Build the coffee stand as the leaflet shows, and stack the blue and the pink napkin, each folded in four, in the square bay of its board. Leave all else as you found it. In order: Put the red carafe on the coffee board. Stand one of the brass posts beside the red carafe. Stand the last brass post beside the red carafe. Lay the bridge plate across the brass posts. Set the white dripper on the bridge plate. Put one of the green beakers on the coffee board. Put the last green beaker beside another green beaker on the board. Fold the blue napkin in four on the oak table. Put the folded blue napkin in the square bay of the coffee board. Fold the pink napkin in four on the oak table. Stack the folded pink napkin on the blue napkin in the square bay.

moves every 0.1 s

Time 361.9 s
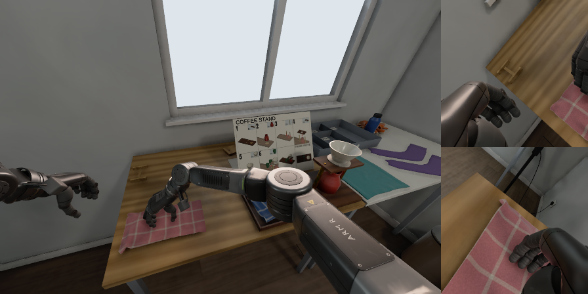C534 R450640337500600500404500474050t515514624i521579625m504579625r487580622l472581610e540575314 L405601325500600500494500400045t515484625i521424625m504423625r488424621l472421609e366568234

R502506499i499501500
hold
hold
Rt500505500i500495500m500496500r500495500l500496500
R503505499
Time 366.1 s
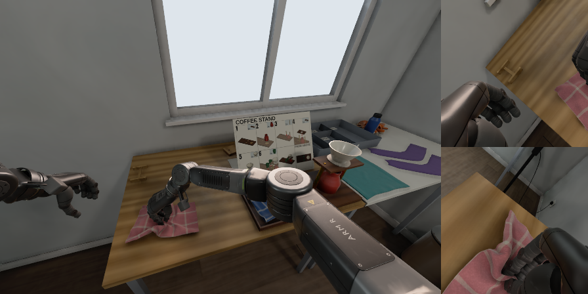C534 R450640337500600500403500474000t514541624i522551625m503552626r487547622l472549609e541575314 L405601325500600499494499400045t515484625i521424625m504423625r488424621l472421609e366568234

R502485500
R502478500
R503474500
R502476499
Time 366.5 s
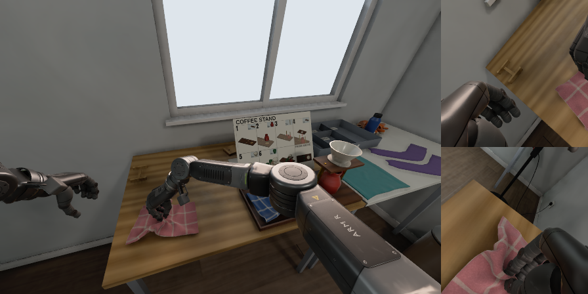C534 R451634337501600500403501474000t514541624i522551625m504552626r487547622l472549609e542571315 L405601325500600499494499400045t515484625i521424625m504423625r488424621l472421609e366568233

R502480500
R501485500
R501490500
L501499499
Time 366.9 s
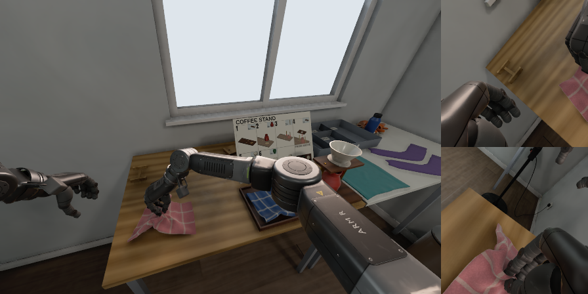C534 R451627338501600500403501474000t514541624i522551625m504552626r487547622l472549609e543568316 L405601325500600499494499400045t515484625i521424625m504423625r488424621l472421609e366568233

hold
hold
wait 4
R501492499500503500500e503491500
R501483500500507500500e504484502
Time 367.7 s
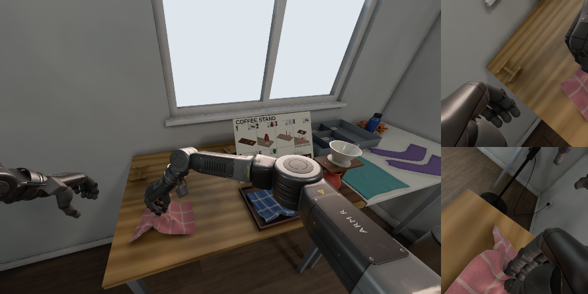C534 R451625338501600500403501476000t514541624i522551625m504552626r487547622l472549609e543567316 L405601324500600499494499400045t515484625i521424625m504423625r488424621l472421609e366568233

R501472501501510501500e508477503
R501468500500512500500
R501466500500515500500
R502469500500516500500
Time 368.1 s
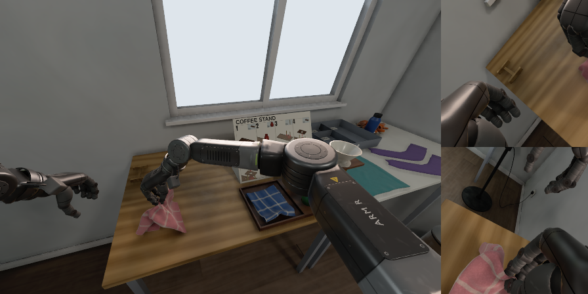C534 R451614338501600500400501492000t514541624i522551625m504552626r487547622l472549609e547557317 L405601324500600499494499400045t515484625i521424625m504423625r488424621l472421609e366568233

R504472501500517501500
R506474502500518501500
R508476504500519500500e507468496
R510478504500519500500
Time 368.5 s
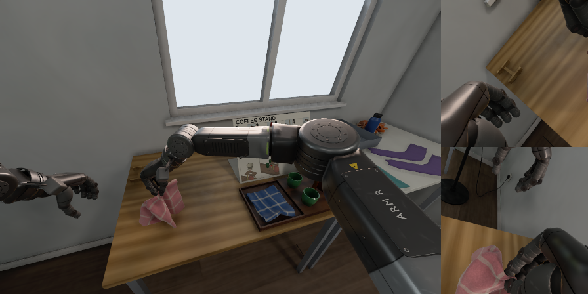C534 R453603340500600500402500520000t514541624i522551625m504552626r487547622l472549609e551546316 L405601325500600499494499400045t515484625i521424625m504423625r488424621l472421609e366569233

R511481505500519500500
R511486504500519500500
R510489505500519500500
R511491506500519500500
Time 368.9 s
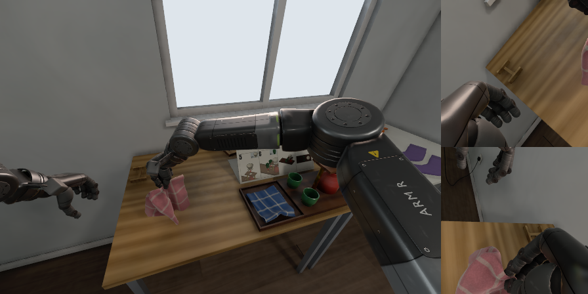C534 R457598342500600500411500545000t514541624i522551626m504552626r487547622l472549609e554535314 L405601325500600499494499400045t515484625i521424625m504423625r488424621l472421609e366569233

R512492506500519500500e500479493
R513494506500519500500e499478492
R513496507500519500500
R514497507501519500500
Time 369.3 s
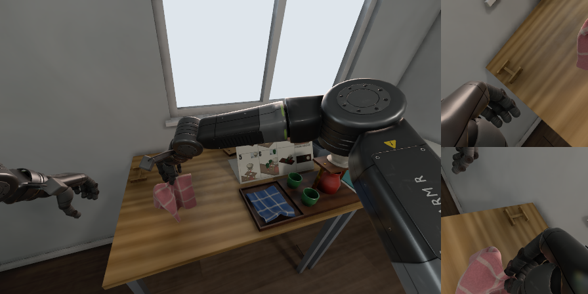C534 R462597345500600500426500567000t514541624i522551626m504552626r487547622l472549609e554527311 L405601325500600499494499400045t515484625i521424625m504423625r488424621l472421609e366569233

R514498508501520500500
R514498507500519500500e500494497
R514499507500519500500e499500500
R514499507500519500500e498500500
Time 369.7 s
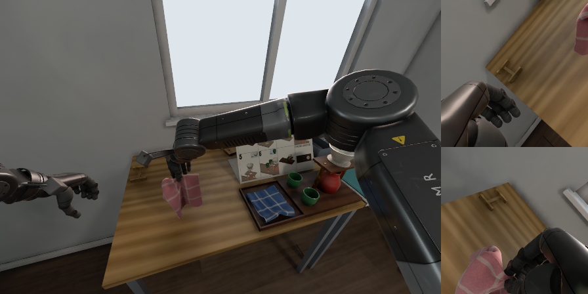C534 R467596348500600500446500584000t514541624i522552626m504552626r487547622l472549609e555524310 L405601325500600499494499400045t515484625i521424625m504423625r488424621l472421609e366569233

R514499507500519500500e497498499
R514499507500519500500
R512498506500516499500
R509498504500512499500
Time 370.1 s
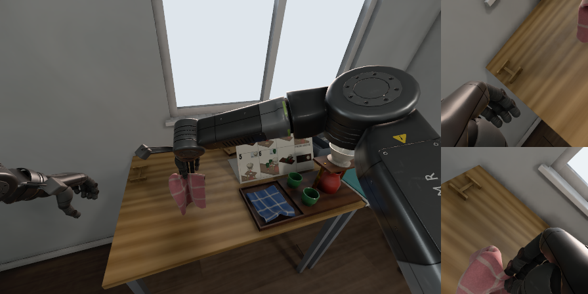C534 R472596351500600500468500595000t514542624i522552626m504552626r487547622l472549609e554523309 L405601325500600499494499400045t515484625i521424625m504423625r488424621l472421609e366568233

R505499502
R502500500500502500500
hold
hold
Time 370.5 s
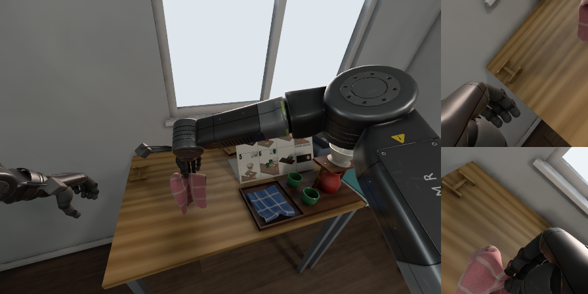C534 R472596352500600500471500596000t514542624i522552626m504552626r487547622l472549609e553523309 L405601325500600499494499400045t515484625i521424625m504423625r488424621l472421609e366568233

hold
hold
hold
hold
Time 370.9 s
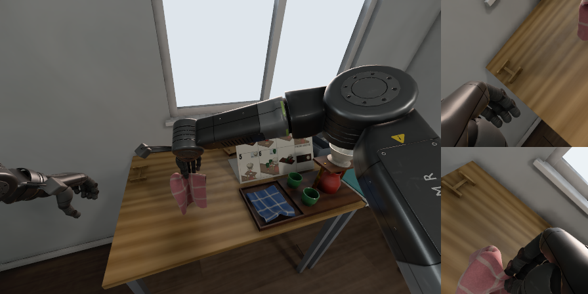C534 R472596352501600500471500596000t514542624i522552626m504552626r487547622l472549609e553523309 L405601325500600499494499400045t515484625i521424625m504423625r488424621l472421609e366568233

hold
hold
hold
R510498505
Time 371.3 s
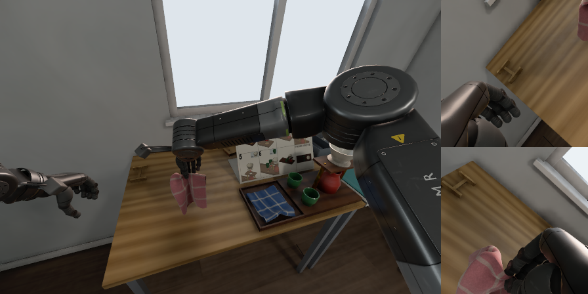C534 R472596352501600500471500596000t514542624i522552626m504552626r487547622l472549609e553523309 L405601325500600499494499400045t515484625i521424625m504423625r488424621l472421609e366568233

R520498511e518506503
R532498518e530512505
R539498521
R542497524
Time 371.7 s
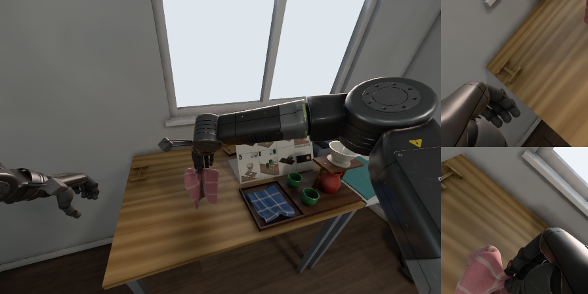C534 R485596359500600500471500596000t514542624i522552626m504552626r487547622l472549609e563527310 L405601325500600499494499400045t515484625i521424625m504423625r488424621l472421609e366569233

R542498523
R541498524e527505497
R541498524e526503495
R541497524
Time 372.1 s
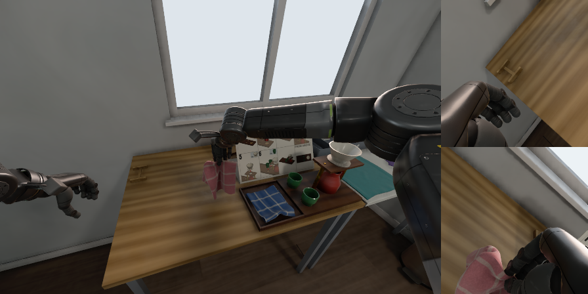C534 R499596368501600500471500596000t514542624i522552626m504552626r487547622l472549609e575529309 L405601325500600499494499400045t515484625i521424625m504423625r488424621l472421609e366568233

R541497523
R541498523
R542498524
R542498523
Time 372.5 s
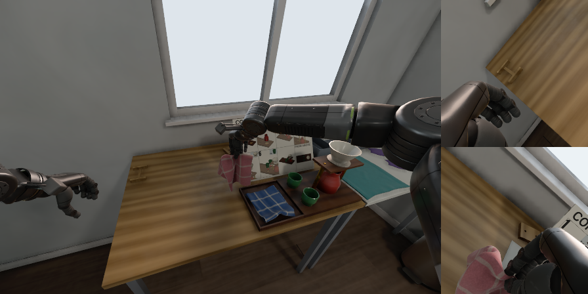C534 R515595378500600500471500596000t514542624i522552626m504552626r487547622l472549609e585532307 L405601325500600499494499400045t515484625i521424625m504423625r488424621l472421609e365568233

R542497524e516506495
R540498523
R537498522501501500500
R530501518
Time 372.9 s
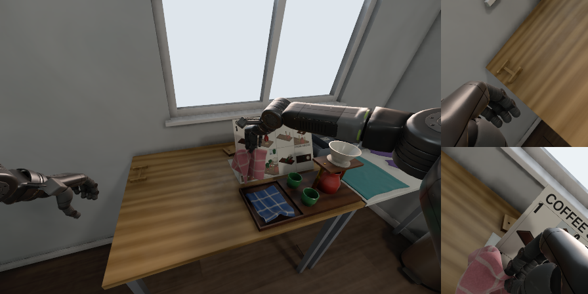C534 R533595389500600500472500596000t514542624i522552626m504552626r487547622l472549609e590536306 L404601325500600499494499400045t515484625i521424625m504423625r488424621l472421609e365568233

R522500516
R518501514
R517501512
R514501510
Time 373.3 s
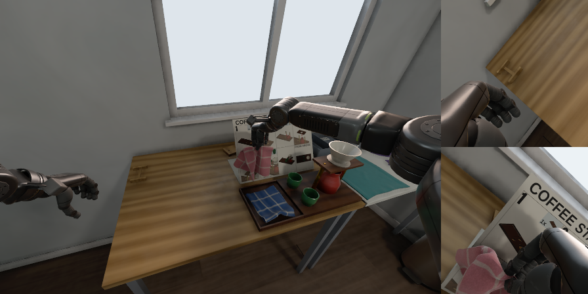C534 R539596394500600500472500596000t514542624i522552626m504552626r487547622l472549609e591539307 L404601325500600499494499400045t515484625i521424625m504423625r488424621l472421609e365568233

R511500507
R506499504
hold
hold
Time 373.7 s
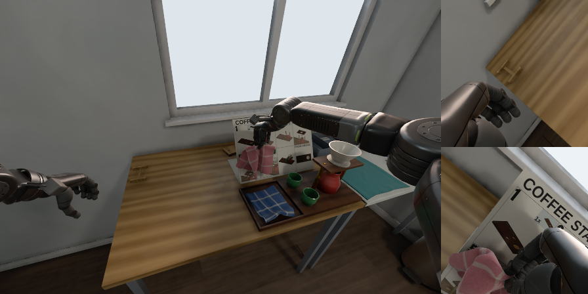C534 R542596396500600500472500596000t514542624i522552626m504552626r487547622l472549609e591541307 L404601325500600499494499400045t515484625i521424625m504423625r488424621l472421609e365568233

hold
hold
hold
hold
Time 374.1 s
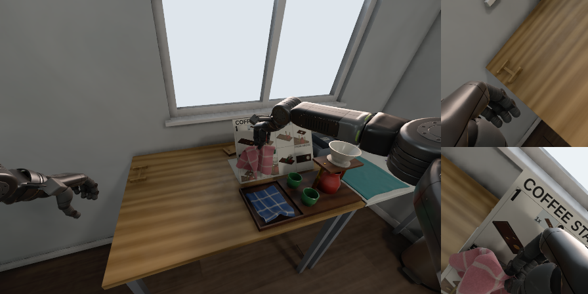C534 R542596396500600500472500596000t514542624i522552626m504552626r487547622l472549609e591541307 L404601325500600499494499400045t515484625i521424625m504423625r488424621l472421609e365568233

hold
hold
hold
hold
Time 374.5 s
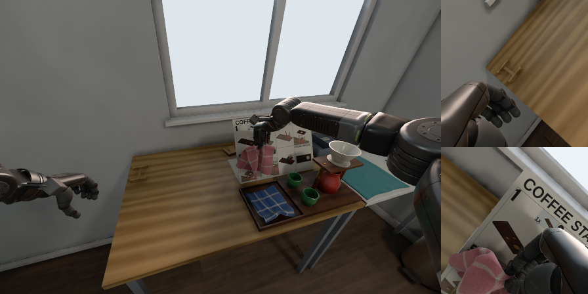C534 R542596396500600500472500596000t514542624i522552626m504552626r487547622l472549609e591541307 L404601325500600499494499400045t515484625i521424625m504423625r488424621l472421609e365568233

hold
hold
R500505499
R499512498
R500521494e503504499
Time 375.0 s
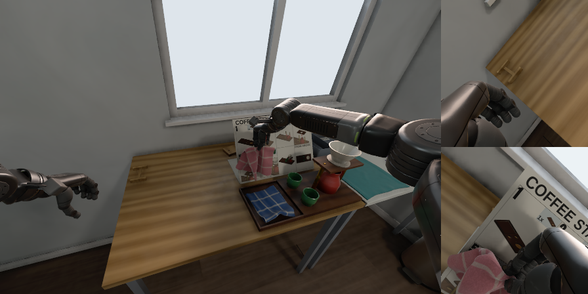C534 R541598396500600500472500596000t514542624i522552626m504552626r487547622l472549609e591542307 L404601325500600499494499400045t515484625i521424625m504423625r488424621l472421609e365568233

R502526489501500501500
R505528481503500501500
R507527473504500501500
R510527469504500501500
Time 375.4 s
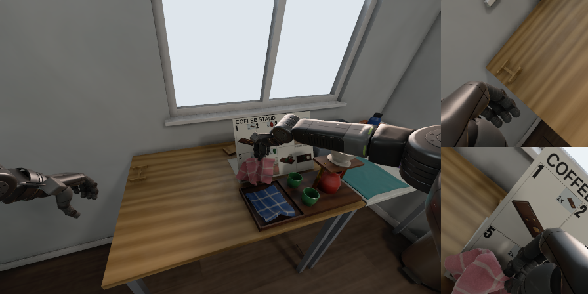C534 R543609389500600503472497596000t514542624i522552626m504552626r487547622l472549609e597543304 L405601324500600499494499400045t515484625i521424625m504423625r488424621l472421609e365568233

R510527469504500502500
R510527468504499502500
R510525466503499502500e524510483
R510523465503500501500e523510482
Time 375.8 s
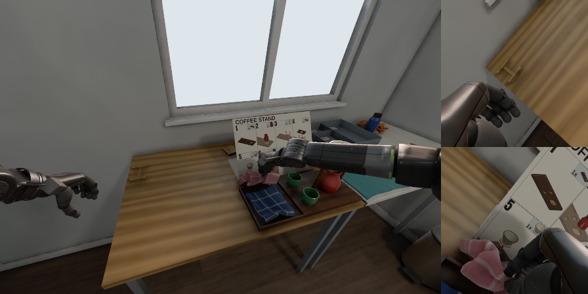C534 R547620377497600509471491595000t514542624i522552626m504552626r487547622l472549609e608547297 L404601325500600499494499400045t515484625i521424625m504423625r488424621l472421609e365568233

R510521464504500501500
R511520463504500501500
R511518463504500501500
R510515467503500501500
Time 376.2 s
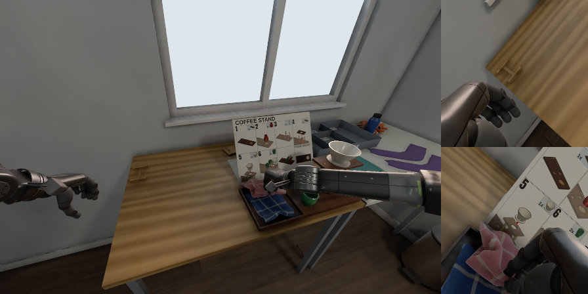C534 R550629363496599515472485595000t514542624i522552626m504552626r487547622l472549609e618554289 L404601325500600499494499400045t515484625i521424625m504423625r488424621l472421609e365569233

R509512469502500501500
R508509473
R507506476
R506504481
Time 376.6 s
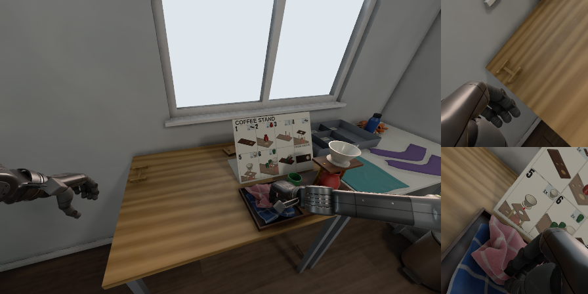C534 R554633352495599517472483594000t514542624i522552626m504552626r487547622l472549609e624559281 L404601325500600499494499400045t515484625i521424625m504423625r488424621l472421609e365569234

R505503485
R502501492
hold
hold
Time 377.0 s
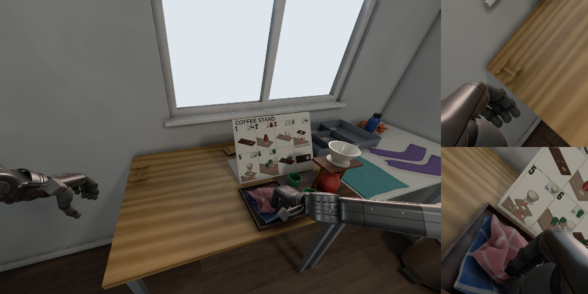C534 R555634349495599516472483594000t514542624i522552626m504552626r487547622l472549609e625559278 L404601325500600499494499400045t515484625i521424625m504423625r488424621l472421609e365569234

hold
hold
R500499499501500500500t505527487i498485493
Rt503516492i499493496m501498497r499506500l499506501
R501499499t502496499i499509500m500510500r499515501l498515502
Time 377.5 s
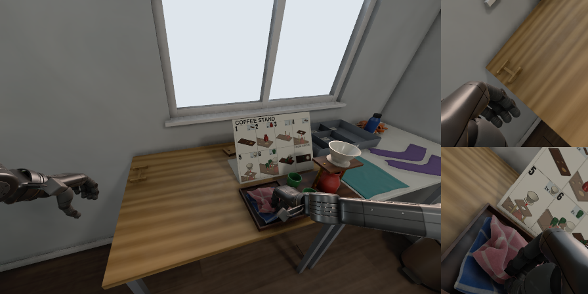C534 R555634349495598517472482594000t514542624i522552626m504552626r487547622l472549609e626560278 L404601325500600499494499400045t515484625i521424625m504423625r488424621l472421609e365569233

R501499500t501481501i499521501m500515500r499522500l500521501
Rt501477501i499516500m500519500r500516500
Rt500483501i500512500m500512500r501508499l501507499
Rt500494500r501506499l501506499
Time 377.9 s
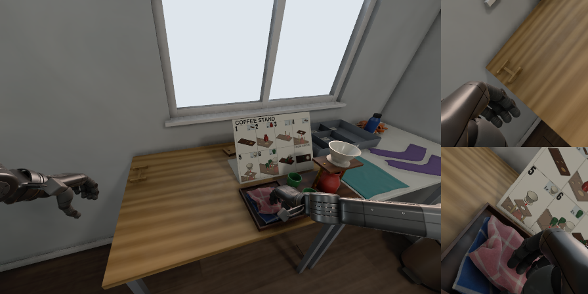C534 R555634349495598517472482594034t515522624i521570626m504571625r487569622l472570610e626560278 L404601325500600499494499400045t515484625i521424625m504423625r488424621l472421609e365569233

hold
hold
hold
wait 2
R500498499
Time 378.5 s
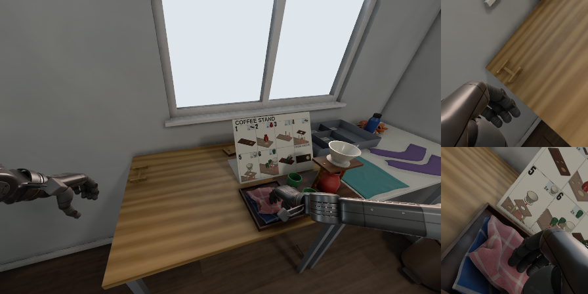C534 R555634349495598517472482594036t515521624i521572626m504572625r487573621l472575609e626560278 L404601325500600499494499400045t515484625i521424625m504423625r488424621l472421609e365569233

hold
hold
R501498496
R501497493e503496496
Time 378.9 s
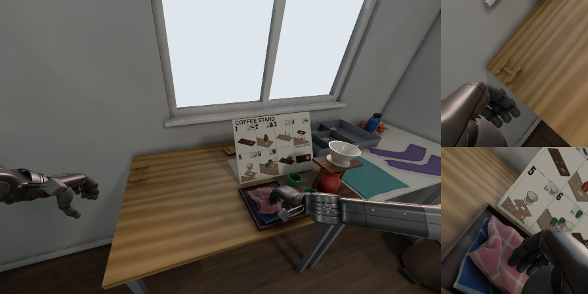C534 R555634348495598517472482594036t515521624i521572626m504572625r487573621l472575609e626559278 L404601325500600499494499400045t515484625i521424625m504423625r488424621l472421609e365569233

R501491489
R502485488
R504477491
R506470497
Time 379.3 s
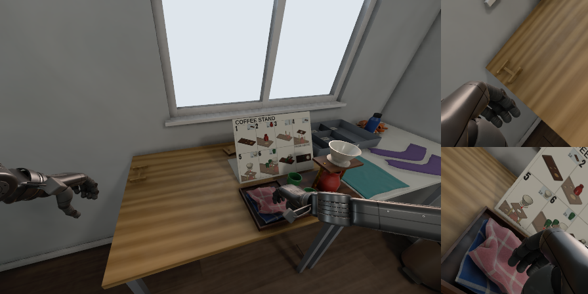C534 R556626344495598517472482594036t515521624i521573626m504572625r487573621l472575609e628557273 L404601325500600499494499400045t515484625i521424625m504423625r488424621l472421609e365568233

R509466503
R512466507
R513471508
R511477507
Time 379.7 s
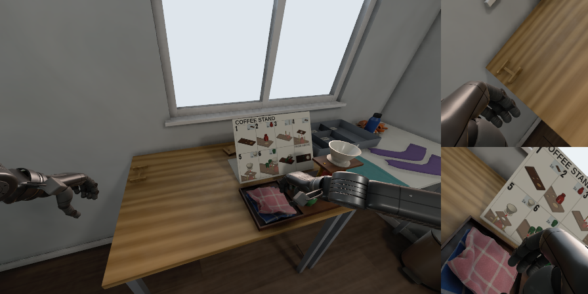C534 R561614347495598517472482594036t515521624i521573626m504572625r487573621l472575609e631555268 L404601325500600499494499400045t515484625i521424625m504423625r488424621l472421609e365568233

R507487504
hold
hold
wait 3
R499500500
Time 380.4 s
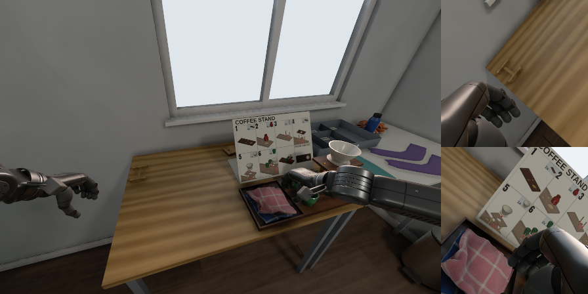C534 R562612347495598517472482594036t515521624i521573626m504572625r487573621l472575609e631555267 L404601325500600499494499400045t515484625i521424625m504423625r488424621l472421609e365568233

hold
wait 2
Rt500499500i500501500
Rt500492501i499510501m500491495r500494498l500499500
Rt500480502i497522501m501476477r501479487l503485496
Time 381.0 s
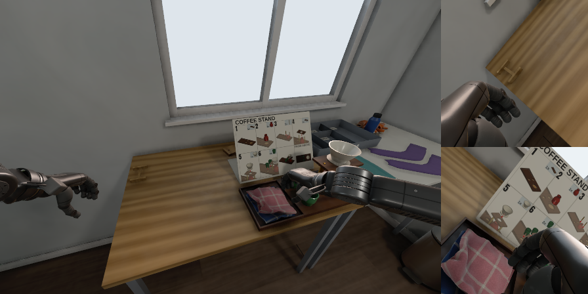C534 R561612347495598517472482594038t515519625i521575626m504570624r487572621l472575609e631555267 L404601325500600499494499400045t515484625i521424625m504423625r488424621l472421609e365568233

Rt500475500i495525499m502475462r502468466l506468481
Rt500475497i495521497m503485462r502476456l506468463
Rt500485497i497512497m502495477r501490461l505483458
Rm500499488l502495474
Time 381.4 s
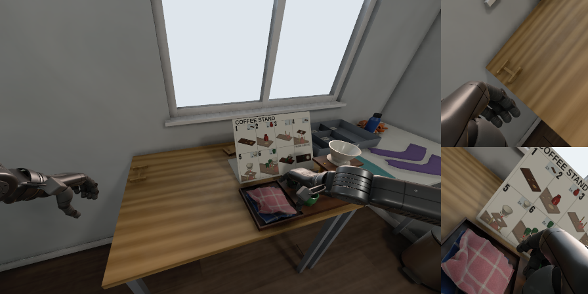C534 R561612347495598517472482594069t515490624i515604624m506545581r490540574l479539573e631555267 L404601325500600499494499400045t515484625i521424625m504423625r488424621l472421609e365568233

Rm500499494l500500490
Rm500499496
R497500500499501500500t500505501i500495501l500501496
R493502500499502500500t500510501i500489501m500500499
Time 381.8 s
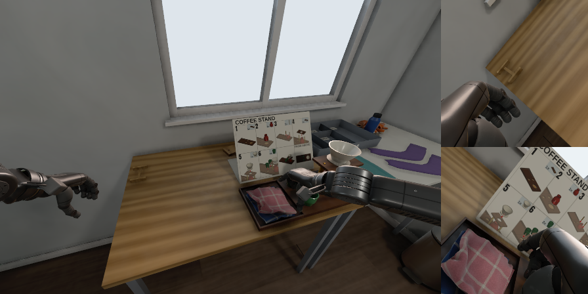C534 R561612347495598517472483595069t515489623i515604624m506543575r490540566l479539562e631555268 L404601325500600499494499400045t515484625i521424625m504423625r488424621l472421609e365568234

R487504500499503500500t500512501i500488501
R481507500498505500500t500513500i500487500e490492522
R477508500497506500500t500512500i500487500
R476508500497506500500t500512500i500487500
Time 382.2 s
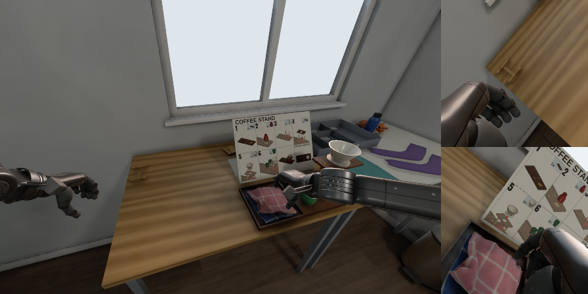C534 R554615347496599514478485596045t515505624i515586625m506544574r490540566l479539560e627552276 L404601325500600499494499400045t515484625i521424625m504423625r488424621l472421609e365568233

R477508500498506500500t500513500i500487500
R478509500498506500500t500511500i500488500
R481510500498505500500t500509500i500488500
R484512500498504500500t500509500i500493500
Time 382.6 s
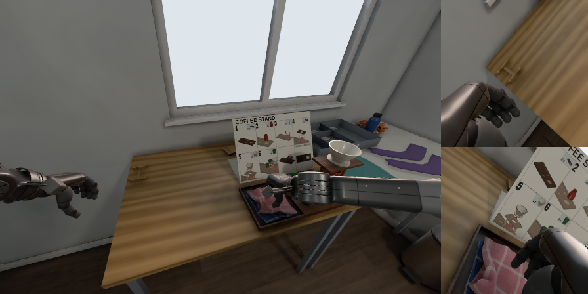C534 R546619347497599511486489598023t515519624i515571625m506544574r490540566l479539559e620552286 L404601325500600499494499400045t515484625i521424625m504423625r488424621l472421609e365568233

R489513500t500509500i500495500
R493513500500501500500t500501499i500496499
R497512500500501500500t501509498i502486497m500500498r500500498l500500498
R498509500t500503500i500499500m499500500r501500500l500499500
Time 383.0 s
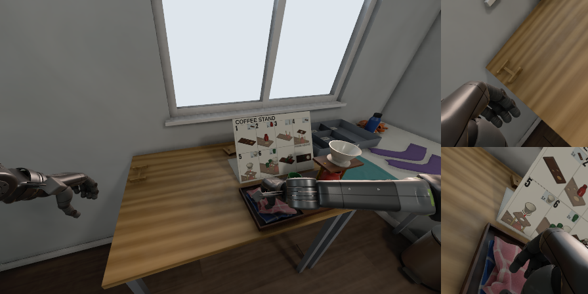C534 R542624348498599510488489599012t515526624i516562624m506544574r490540566l479539559e616554290 L404601325500600499494499400045t515484625i521424625m504423625r488424621l472421609e365568233

R499506500t501509499i501495499m500500499r500500499l500500499
R500502500t500498501i499506502m500500501r500500501l500500501
Rt500498501i499504501
Rt499497501
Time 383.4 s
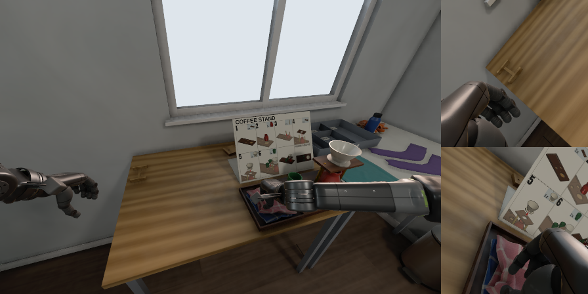C534 R542626348497599510489490599007t516531624i516562625m506544574r490540566l478539559e616554291 L404601325500600499494499400045t515484625i521424625m504423625r488424621l472421609e365568233

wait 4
R501499499
Re500496500
hold
hold
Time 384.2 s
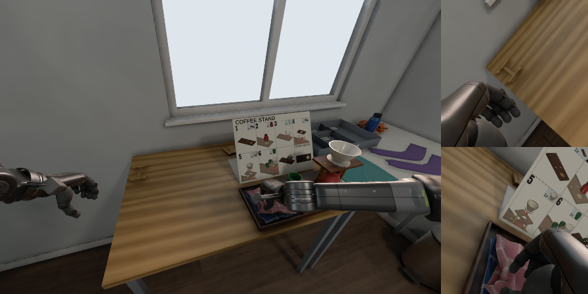C534 R542626348498599510489490599010t515529625i515564625m506544574r490540566l478539559e616554291 L404601325500600499494499400045t515484625i521424625m504423625r488424621l472421609e365568233

R500499499
R500500499
R500503498
R499507497
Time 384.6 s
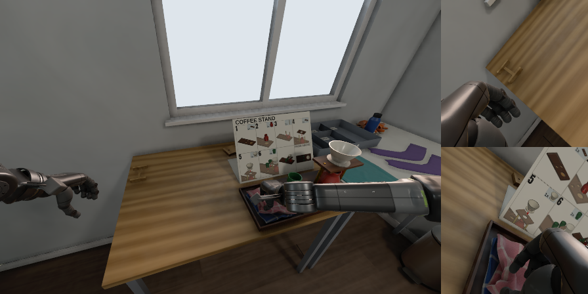C534 R542627348498599510489490599010t515529625i515564625m506544574r490540566l478539559e616554291 L404601325500600499494499400045t515484625i521424625m504423625r488424621l472421609e365568233

R499511497
R499513497
R499514497
R499513498
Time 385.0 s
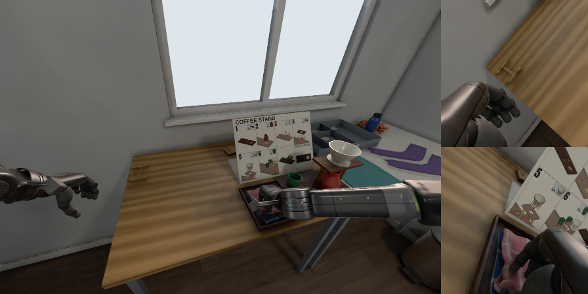C534 R541633347498599510489490599010t515529625i515564625m506544574r490540566l478539559e615557292 L404601325500600499494499400045t515484625i521424625m504423625r488424621l472421609e365568233

R500511499
R501508500
hold
hold
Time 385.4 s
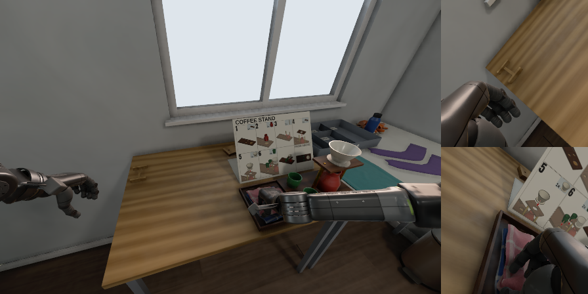C534 R541636347497599510489490599010t515529625i515564625m506544574r490540566l478539559e614559293 L404601325500600499494499400045t515484625i521424625m504423625r488424621l472421609e365568233

R500499499
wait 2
Rt500506500i500496500
hold
Rt500506500i500495500
Rt500505500i500495500
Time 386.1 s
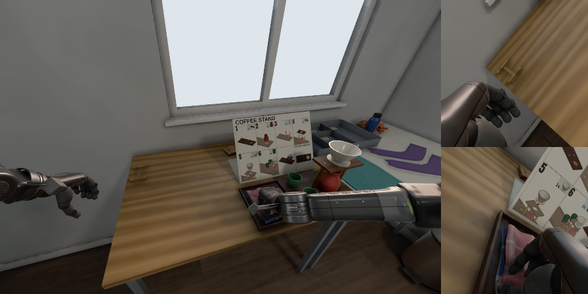C534 R541636347498599510489490599003t515534625i516560625m506544574r490540566l478539559e614559293 L404601325500600499494499400045t515484625i521424625m504423625r488424621l472421609e365568233

Rt500505500i501495500
Rt500505500i501495500
Rt500506500i501495500
Rt500506500i500495500
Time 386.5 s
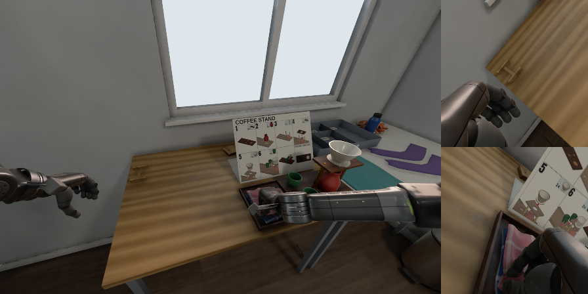C534 R541636347498599510489490599000t515539625i516556626m506544574r490540566l478539559e614559293 L404601325500600499494499400045t515484625i521424625m504423625r488424621l472421609e365568233

Rt500507499i500494499
Rt500507499i501492498
Rt501508497i502491497
Rt502519493i503481493m500500498r500500498l501500498
